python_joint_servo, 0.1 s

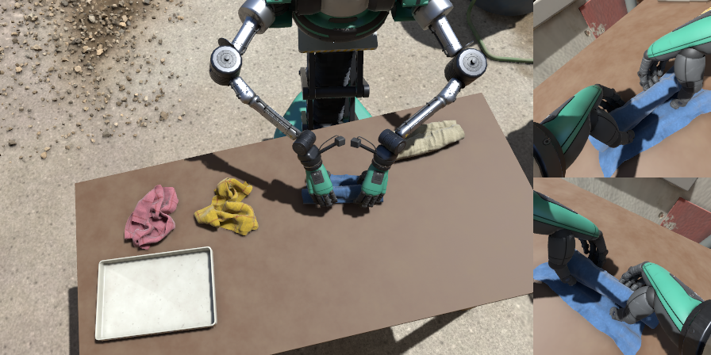R joints 96 35 -108 88 69 -38 62, 593 -51 829, -11 28 -95, 98 17 -7, 49, tips 15 14 125, 21 79 126, 4 79 125, -13 79 122, -27 81 109. L joints 77 33 -82 85 59 -52 52, 597 40 826, -12 -24 -96, -98 18 8, 52, tips 15 -13 124, 21 -80 125, 4 -81 125, -12 -81 122, -28 -82 109. Torso joints 229. Base. Camera 1152 -166 2154, -42 -7 -91, 0 100 -7
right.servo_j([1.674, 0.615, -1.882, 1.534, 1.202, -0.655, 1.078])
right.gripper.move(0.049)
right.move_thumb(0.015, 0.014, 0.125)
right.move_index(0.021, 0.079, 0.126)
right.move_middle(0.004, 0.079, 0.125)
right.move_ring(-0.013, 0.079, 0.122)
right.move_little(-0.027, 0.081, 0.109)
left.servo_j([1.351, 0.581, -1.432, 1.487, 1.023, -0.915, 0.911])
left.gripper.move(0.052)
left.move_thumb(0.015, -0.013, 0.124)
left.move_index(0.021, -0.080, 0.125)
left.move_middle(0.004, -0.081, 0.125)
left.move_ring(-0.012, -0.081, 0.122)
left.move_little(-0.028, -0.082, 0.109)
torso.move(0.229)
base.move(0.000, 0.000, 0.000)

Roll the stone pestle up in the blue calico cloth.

right.servo_j([1.673, 0.613, -1.881, 1.528, 1.205, -0.654, 1.074])
right.gripper.move(0.042)
right.move_thumb(0.015, 0.019, 0.125)
right.move_index(0.021, 0.074, 0.126)
right.move_middle(0.004, 0.074, 0.125)
right.move_ring(-0.013, 0.075, 0.122)
right.move_little(-0.027, 0.078, 0.109)
left.servo_j([1.351, 0.577, -1.431, 1.479, 1.025, -0.914, 0.906])
left.gripper.move(0.044)
left.move_thumb(0.015, -0.018, 0.124)
left.move_index(0.021, -0.075, 0.125)
left.move_middle(0.004, -0.076, 0.125)
left.move_ring(-0.012, -0.076, 0.122)
left.move_little(-0.028, -0.077, 0.109)
